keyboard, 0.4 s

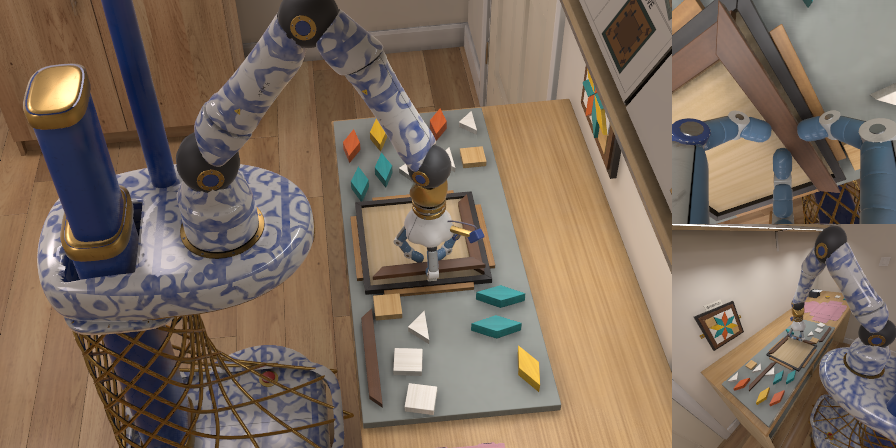R 79 1377 1242, -1 100 1, -83 0 -56, 25, tips 0 -21 132, 19 11 133, -17 8 131. Base. Camera 2230, -5 71 70, 100 7 0

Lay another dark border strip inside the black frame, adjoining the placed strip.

> a1 f7 s1 k4 x15
